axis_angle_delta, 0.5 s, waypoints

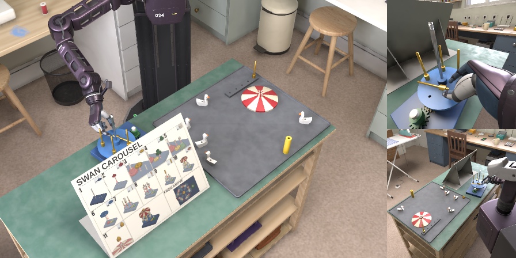R 618 -276 890, 37 57 -73, 84 -55 0, 11, tips 13 23 105, 13 56 105, 6 36 63, -8 34 55, -18 33 50. Base. Camera 1839 -175 2197, -67 11 -74, 16 99 0

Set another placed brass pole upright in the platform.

position: 0.4 0.6 -1.7; rotation: 0.03 -0.25 -0.97 0.7; gripper: 1.1; thumb: 0.0 0.0 0.0; index: 0.0 -0.1 0.0; middle: 0.0 0.0 0.0; ring: 0.0 0.0 0.0; little: 0.0 0.0 0.0
base: 0.0 0.0 0.0
